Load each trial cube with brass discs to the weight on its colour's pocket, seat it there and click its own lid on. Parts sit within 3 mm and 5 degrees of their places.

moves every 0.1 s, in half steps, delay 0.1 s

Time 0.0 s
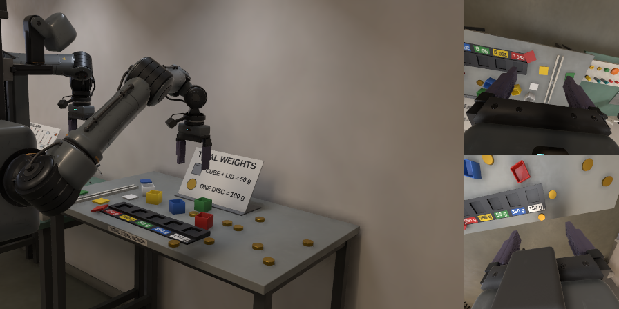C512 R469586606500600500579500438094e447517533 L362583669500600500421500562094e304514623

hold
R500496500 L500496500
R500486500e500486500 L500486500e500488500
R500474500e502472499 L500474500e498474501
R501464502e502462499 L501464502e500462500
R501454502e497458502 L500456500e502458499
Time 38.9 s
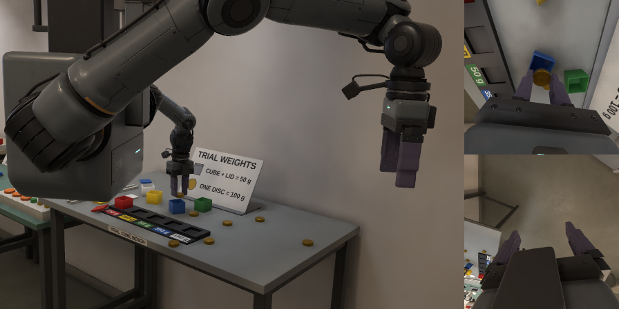C512 R567547437500600500492500400094e494478415 L451632675500600500581500559035e413519627

L494512505
hold
L500502500
hold
hold
hold
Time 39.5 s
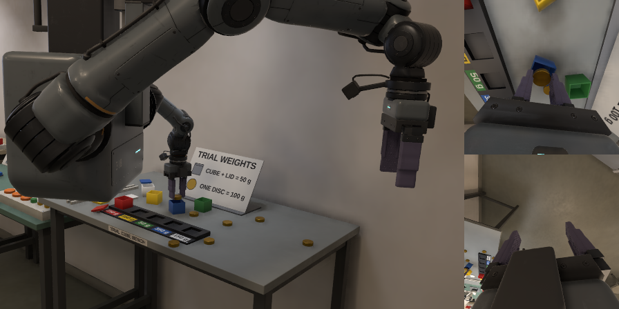C512 R567547437500600500492500400094e494478415 L450634676500600500581500559035e414520627

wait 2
L500508500
L502514499500498500500
L502514499
L500512500500500500515
L500508500500500500500
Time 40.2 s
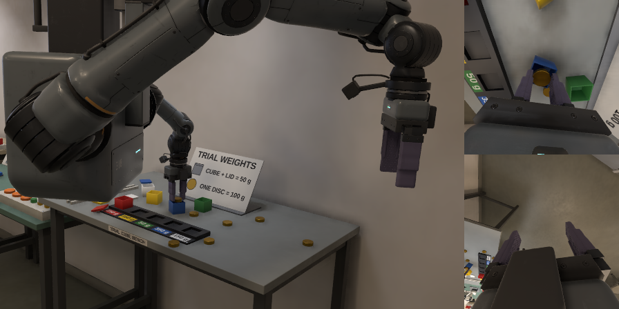C512 R567547437500600500492500400094e494478415 L450637676500600500580500560035e415521628

L500504500
hold
hold
hold
hold
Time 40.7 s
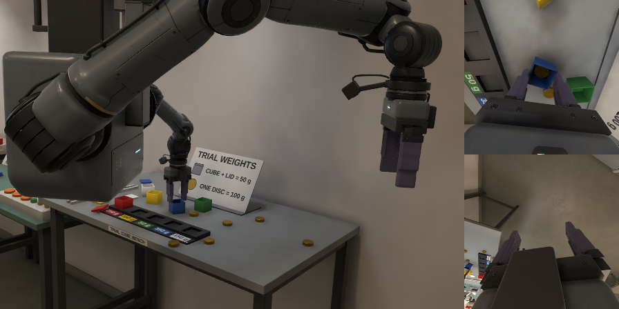C512 R567547437500600500492500400094e494478415 L450638676500600500580500560050e415521628

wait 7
L508484497
L517470490
L541472477500502500500e493496498
L563482464500504500500
L578490455500504500500
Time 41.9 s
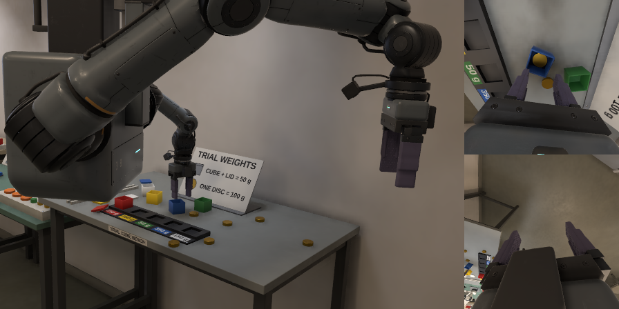C512 R567547437500600500492500400094e494478415 L456632672500600500581500559050e414520627

L584494453500504500500
L588498450500504500500
L586500449500504500500
L586502449500504500500
L586504451500504500500
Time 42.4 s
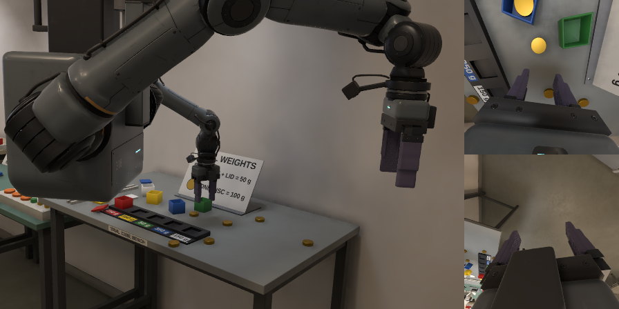C512 R567547437500600500492500400094e494478415 L480631658500600500583500556050e422522630

L577508456500504500500
L566510461500504500500
L549514472
L534516482
L518514491
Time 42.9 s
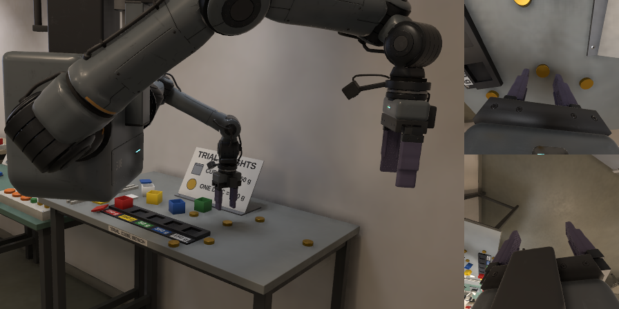C512 R567547437500600500492500400094e494478415 L498634648500600500585500553050e435527631

L506512495
L502506499
L500502500
hold
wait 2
L500520500500502500500
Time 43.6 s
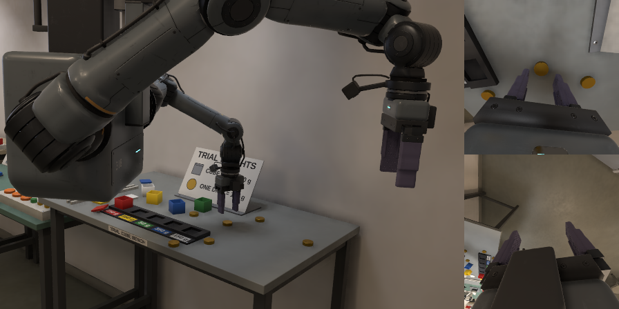C512 R567547437500600500492500400094e494478415 L499636647500600500585500553050e438529631

L500538500
R500500500 L499544498
L500540500
L500528500
L500516500
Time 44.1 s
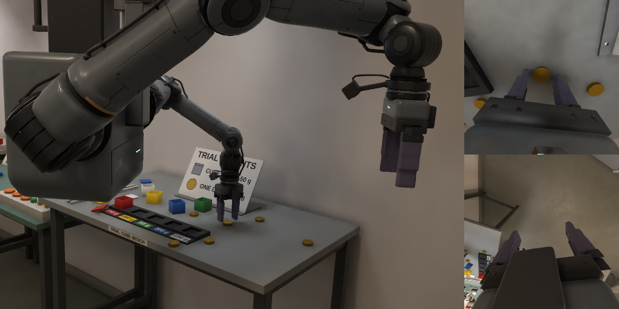C512 R567547437500600500492500400094e494478415 L499645647500600500585500553050e442531631

hold
hold
L501500502500500500460
L501500502500500500460
L500500500500500500460
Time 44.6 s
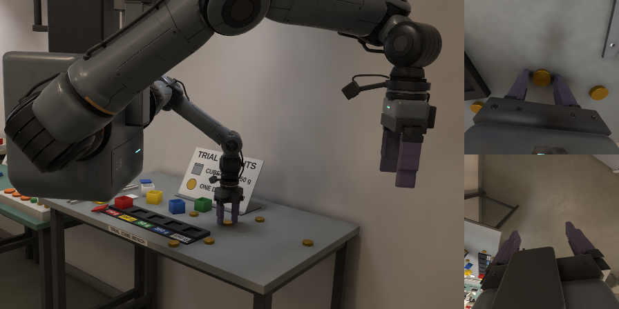C512 R567547437500600500492500400094e494478415 L499647647500600500585500553050e443532631

hold
hold
hold
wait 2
L500500500500500500463
hold
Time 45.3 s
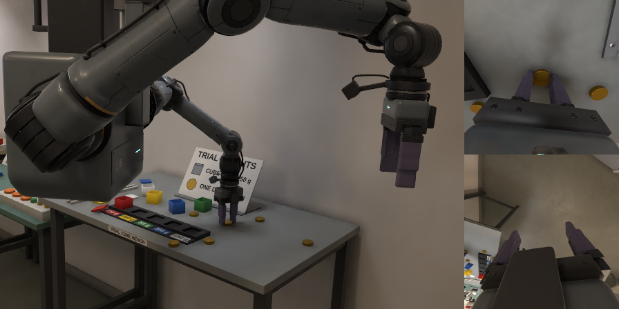C512 R567547437500600500492500400094e494478415 L499647647500600500585500553035e443532631

hold
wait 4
L500482500
L497460502
L486444511e460486503
L470436517498502501500
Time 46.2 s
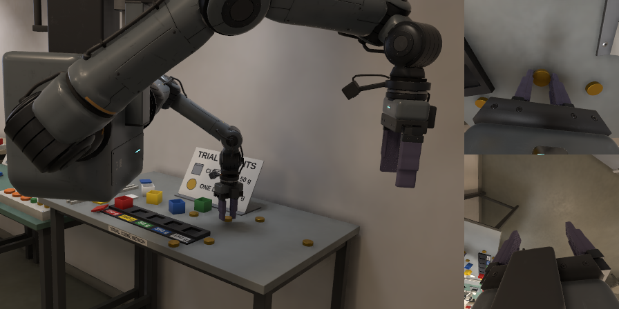C512 R567547437500600500492500400094e494478415 L498641648500600501585500553034e441530631

L449442528498504501500
L433456540500504500500
L423472544500504500500
L420484547500504500500e446482490
L418492548500504500500
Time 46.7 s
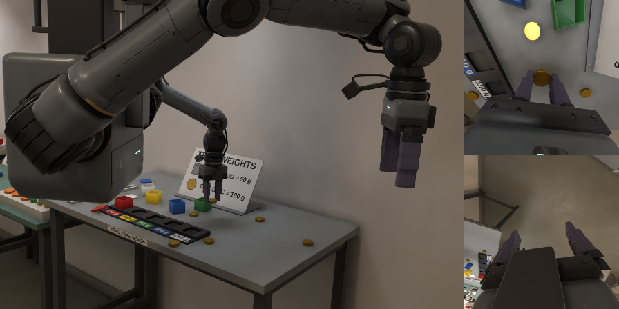C512 R567547437500600500492500400094e494478415 L482629657500600500587500550034e425523630

L418498548500504500500
L417502549500504500500
L420504547500504500500
L427506542
L437508536500502500500
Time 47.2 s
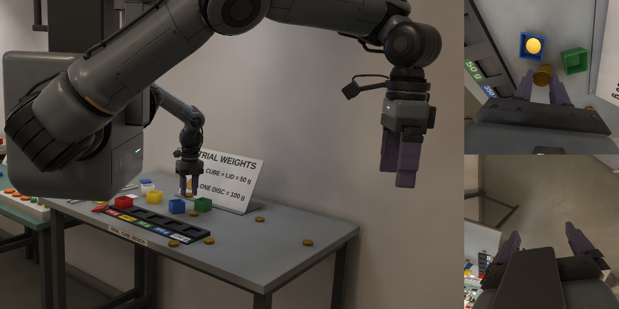C512 R567547437500600500492500400094e494478415 L460630671500600500589500546034e415519628

L453512527
L467516519500502500500
L483514510
L495510504
L501506502e497508500
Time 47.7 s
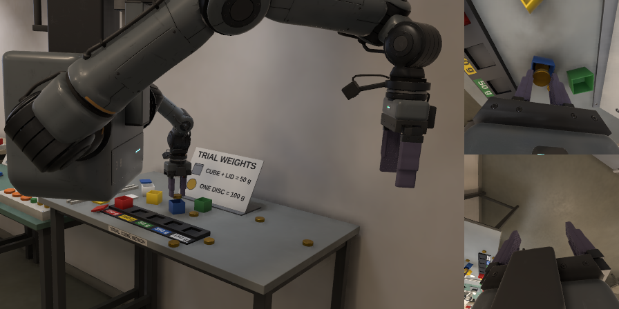C512 R567547437500600500492500400094e494478415 L450633676500600500589500545034e414519627

hold
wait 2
L500500500
hold
hold
L500508500
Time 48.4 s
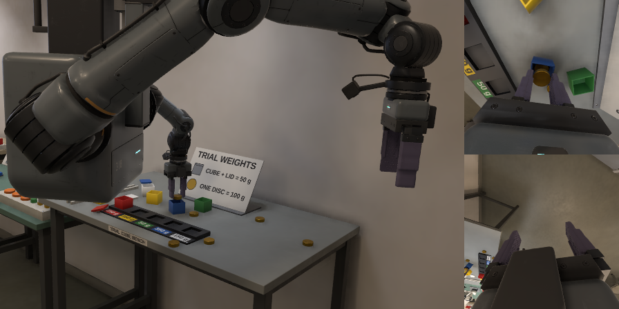C512 R567547437500600500492500400094e494478415 L450634676500600500589500545034e414520627

L500516497500502500500
L500516497
L500512500502500499516
L498508501
L500504500500500500500
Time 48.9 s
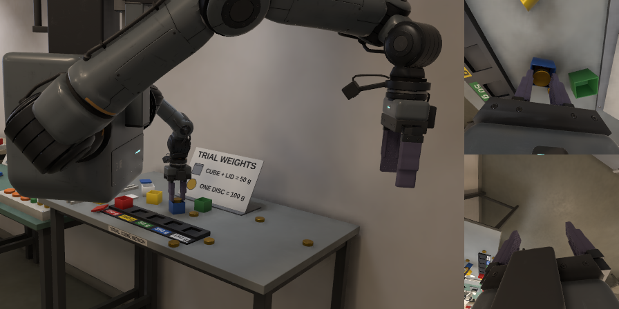C512 R567547437500600500492500400094e494478415 L450637676500600500590500544034e415521628

hold
hold
hold
hold
hold
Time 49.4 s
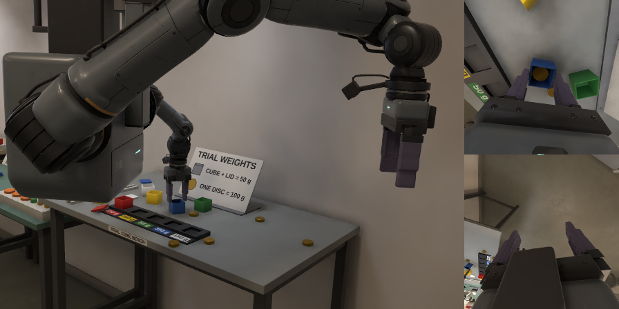C512 R567547437500600500492500400094e494478415 L450638676500600500590500544050e415522628

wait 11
L504498502500500500470
L508498504
L514496505
L514496505
L511498504
L508498504
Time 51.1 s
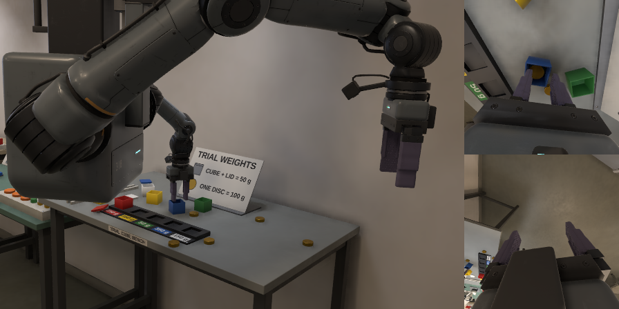C512 R567547437500600500492500400094e494478415 L453637677500600500590500544031e417522628

L505498504
hold
L503500500
hold
hold
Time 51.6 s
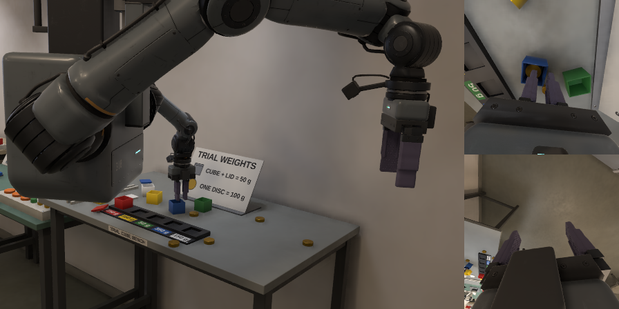C512 R567547437500600500492500400094e494478415 L454637678500600500590500544020e418522629

hold
L499516498
L499532498
L500528500
L500516500
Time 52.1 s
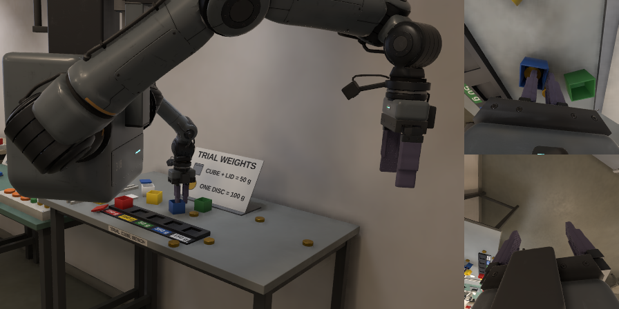C512 R567547437500600500492500400094e494478415 L454641678500600500590500544020e419524629

hold
L500502500
hold
L500502500500500500497
hold
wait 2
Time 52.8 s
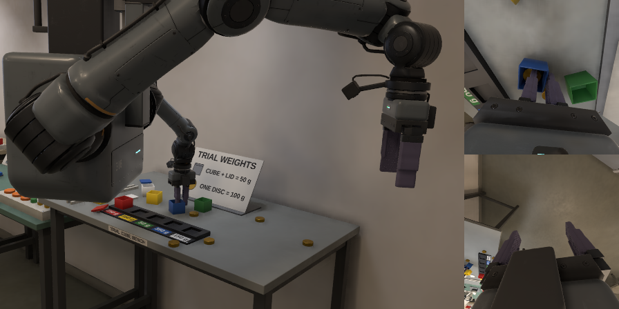C512 R567547437500600500492500400094e494478415 L454642678500600500590500545019e420525629

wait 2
L499496498
L499488498
L500476500
L498470501
L484480495
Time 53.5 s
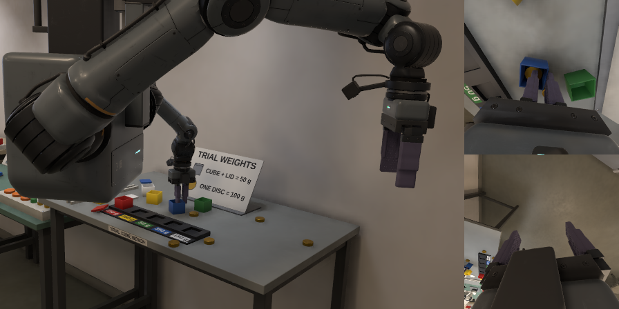C512 R567547437500600500492500400094e494478415 L454639677500600500590500544018e419523629

L473494487500500500540
L480500490500500500540
L495500496500500500540
L501500502500500500540
L501500502500500500527
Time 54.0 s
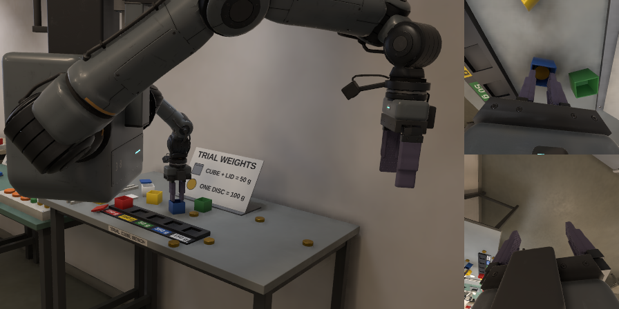C512 R567547437500600500492500400094e494478415 L450637676500600500590500544033e415521628

hold
hold
hold
hold
hold
L505488496500504500500e497500500
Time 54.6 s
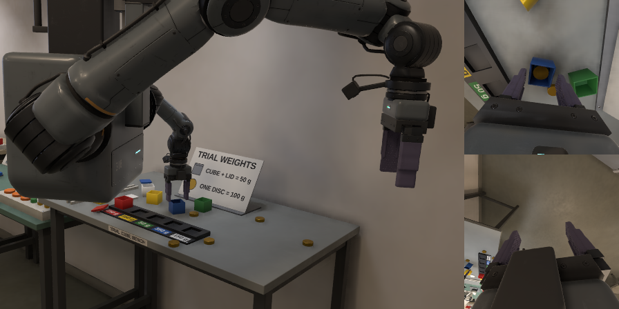C512 R567547437500600500492500400094e494478415 L450637676500600500590500544060e415521628

L514478492500508500490e493496498
L534482485500514500500
L552494476500520500500
L558500474500524500500
L552504476500522500500
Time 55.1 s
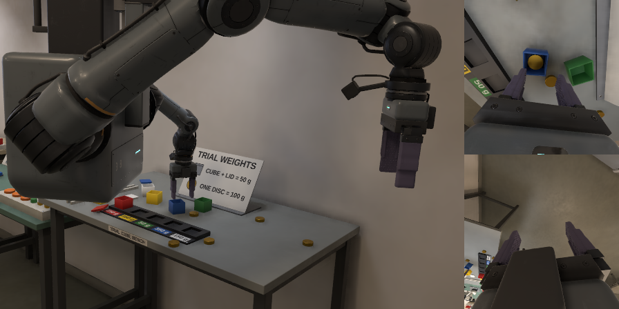C512 R567547437500600500492500400094e494478415 L457633673500600500594500535060e416520628

L540508480500518500500
L529510486500512500500
L517512493500506500500
L506510498
L500506500
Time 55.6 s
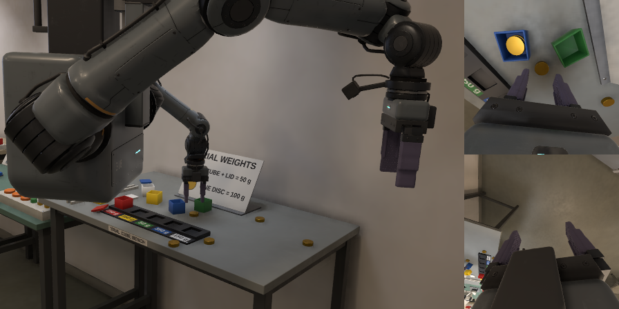C512 R567547437500600500492500400094e494478415 L467635668500600500598500521050e421521629

hold
hold
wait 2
L500520500
L500540500
L502544499
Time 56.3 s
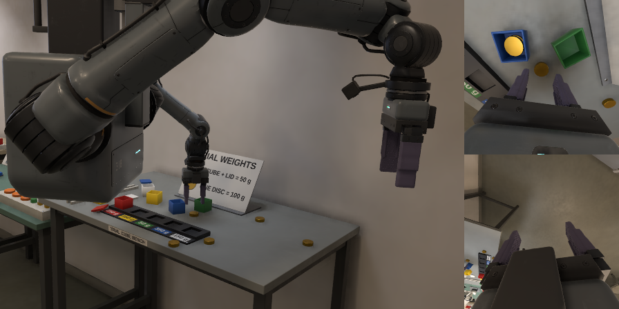C512 R567547437500600500492500400094e494478415 L467638668500600500598500521050e422522630

L500538500500500500500
L498528501
L500516500
L500506500
hold
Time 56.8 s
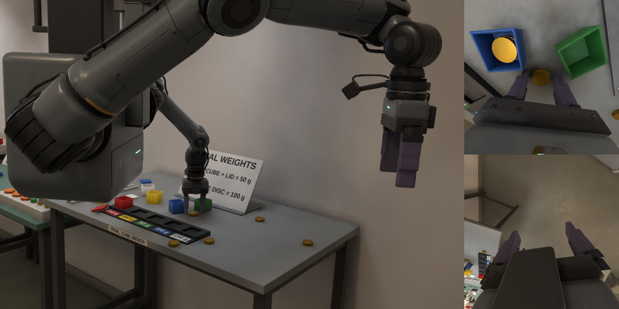C512 R567547437500600500492500400094e494478415 L467647668500600500598500521050e427525631

hold
L500500500500500500460
L500500500500500500460
L500500500500500500460
hold
L500500500500500500460
L500500500500500500465
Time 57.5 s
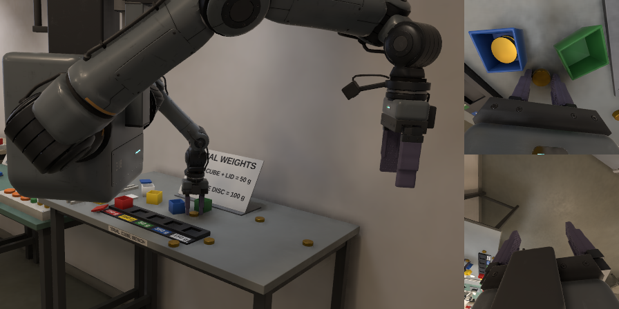C512 R567547437500600500492500400094e494478415 L467647668500600500598500521035e427525631

hold
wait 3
L500484500
L500464500e475492496
L495446504500494500500e465484493
L489436506500486500500
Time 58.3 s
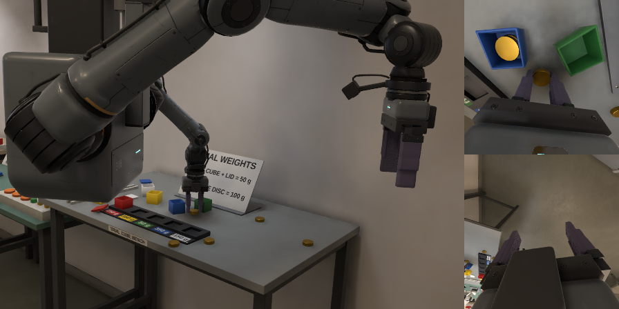C512 R567547437500600500492500400094e494478415 L467643668500600500598500521035e425524630

L466442515498482501500
L449458525498478501500
L441478528500478500500
L445496526500482500500
L455508521500486500500
